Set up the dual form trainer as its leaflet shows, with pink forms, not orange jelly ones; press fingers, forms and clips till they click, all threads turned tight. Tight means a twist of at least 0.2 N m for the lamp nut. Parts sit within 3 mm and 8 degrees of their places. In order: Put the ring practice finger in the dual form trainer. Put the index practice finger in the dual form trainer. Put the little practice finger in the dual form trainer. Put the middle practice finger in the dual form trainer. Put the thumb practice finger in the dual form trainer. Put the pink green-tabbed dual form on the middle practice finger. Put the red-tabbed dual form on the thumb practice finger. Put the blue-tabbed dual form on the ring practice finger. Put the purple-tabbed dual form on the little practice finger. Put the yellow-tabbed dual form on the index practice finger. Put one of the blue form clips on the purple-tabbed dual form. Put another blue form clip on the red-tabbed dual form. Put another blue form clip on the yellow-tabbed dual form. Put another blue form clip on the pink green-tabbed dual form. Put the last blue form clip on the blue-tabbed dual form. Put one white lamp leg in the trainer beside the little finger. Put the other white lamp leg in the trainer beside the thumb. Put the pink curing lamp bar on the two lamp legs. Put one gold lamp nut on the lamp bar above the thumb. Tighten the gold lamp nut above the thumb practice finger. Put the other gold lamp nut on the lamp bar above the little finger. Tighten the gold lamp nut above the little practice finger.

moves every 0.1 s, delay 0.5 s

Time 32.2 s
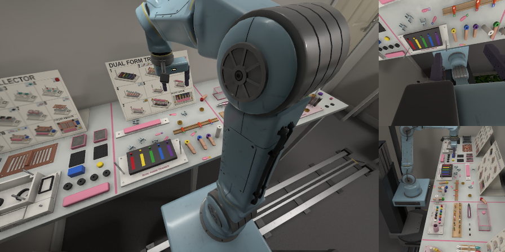C549 R479575358500600499592500539072e523519289

hold
R500503500
R500510500e500509500
R500518500e500518500
R500523500e500522500
R500524500e500521500
R500522500e500521500
R500518500e500521500
R500510500e500517500
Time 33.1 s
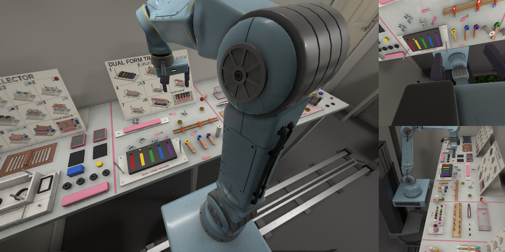C549 R479576358500600499592500539072e523518289

hold
hold
hold
hold
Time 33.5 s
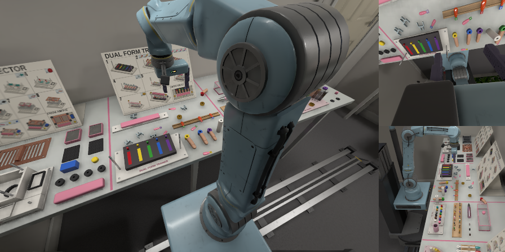C549 R479576358500600499592500539072e523518289

hold
R506502499500500500460
R513505498499500500460
R523513497498500499460
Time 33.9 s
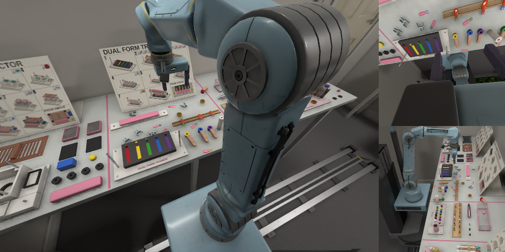C549 R479575358500600499592500539072e523519289

R530524496497500498469
R536537495495500498500
R538548495494500497500
R535554495493500497500
R530554494494499497500
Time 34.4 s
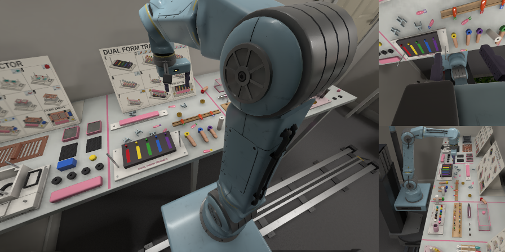C549 R482576358500600499592500539059e524519288

R523549495495499497500
R516541496497500498500
R509530497498500499500
R504518497
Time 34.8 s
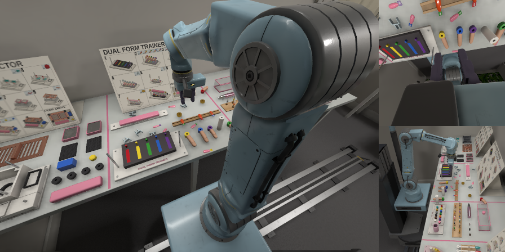C549 R496591356504600492592500539028e526518286

R501508498
hold
hold
hold
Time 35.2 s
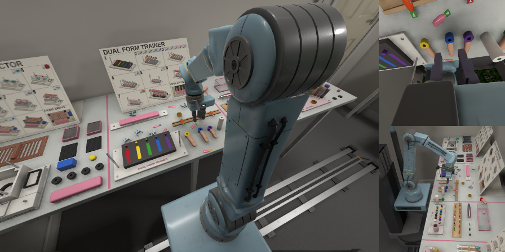C549 R507613353507598484592500540028e524520294

hold
hold
hold
R501504500
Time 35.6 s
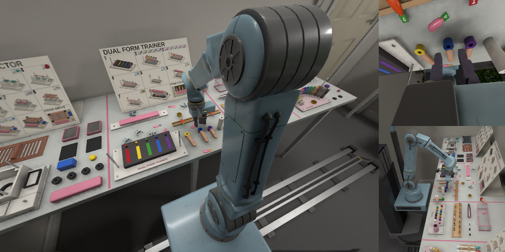C549 R508617352507598483592500540028e524520296

R501510500
R502516499
R503519498
R502516498
R501510499
R501505499
hold
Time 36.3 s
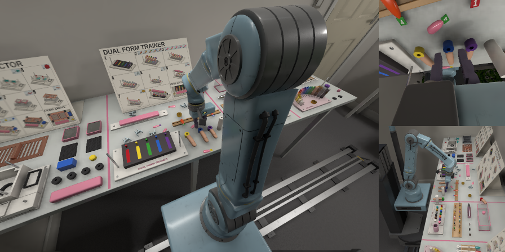C549 R508620352507598483592500540028e523520297

hold
R500500500500500500486
hold
hold
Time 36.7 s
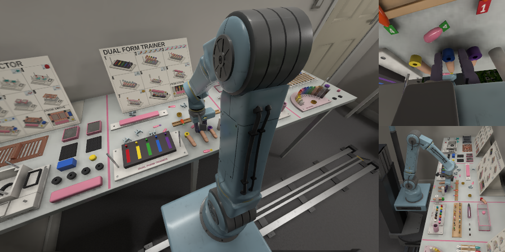C549 R509626351507598483592500540028e522521300

hold
hold
hold
R500500500500500500490
hold
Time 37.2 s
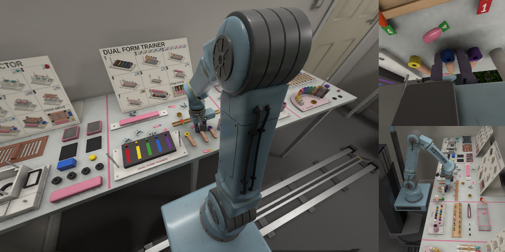C549 R509627351507598483592500540022e522521301

hold
hold
hold
R500494500
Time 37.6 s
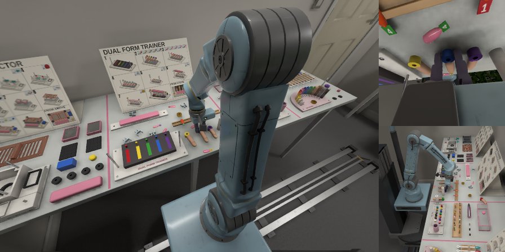C549 R509627351507598483592500540021e522521301

R499486500
R497474499
R492463498
R482454494
R470451490500500500500
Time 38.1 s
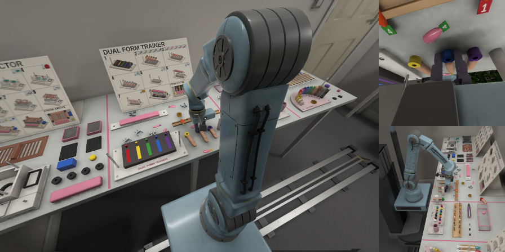C549 R509626351507598483592500540021e522521301

R458456487
R450466485500501500500
R444479483
R441492481
